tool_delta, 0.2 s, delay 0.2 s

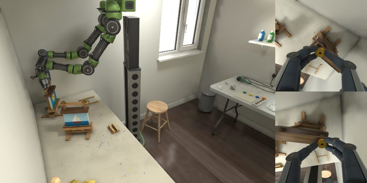R -812 654 1421, 0 100 0, -44 0 90, 17, tips 0 -17 144, 12 18 146, -12 17 146. L -782 655 1279, 1 100 -1, -80 1 59, 16, tips 0 16 144, 12 -17 146, -12 -17 146. Base. Camera 955, 1 47 88, 100 -1 0

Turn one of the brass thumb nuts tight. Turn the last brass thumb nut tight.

R503501500501500618484t500507498i500493498m500493498 L497498500499501620485t500494498i500507498m500506499 B500500500
